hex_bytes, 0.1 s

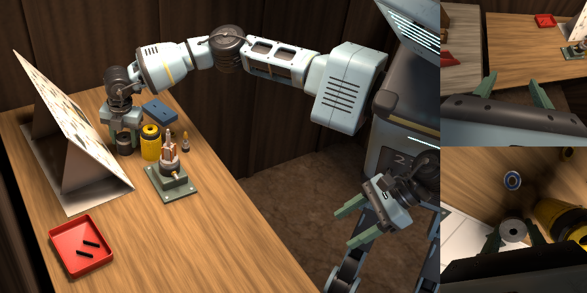R -238 1038 1126, 1 100 -1, 98 -1 -21, 49. L 297 852 678, -70 70 -12, -16 1 99, 68. Base. Camera 1078, 3 68 73, 100 -4 0

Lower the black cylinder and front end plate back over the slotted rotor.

7FE7FF7F4800800800A42800800800800800800618800800800
